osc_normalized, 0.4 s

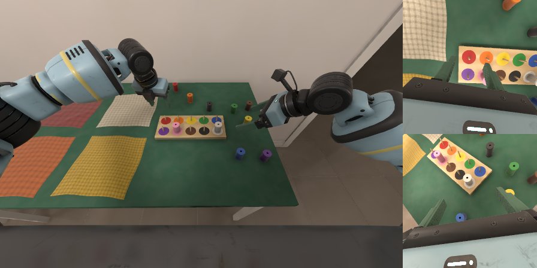R 526 -160 152, 39 56 -73, 80 -59 -3, 110. L 641 171 120, 26 -3 -97, -15 -99 0, 61. Base. Head 0 52. Camera 198 0 480, 62 0 -79, 0 -100 0

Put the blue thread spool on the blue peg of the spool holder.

[-0.154, 0.126, -0.004, -0.394, 0.081, 0.446, -1.00, 0.000, 0.000, 0.000, 0.000, 0.000, 0.000, -0.11, 0.000, 0.000, 0.000, 0.000, 0.000]
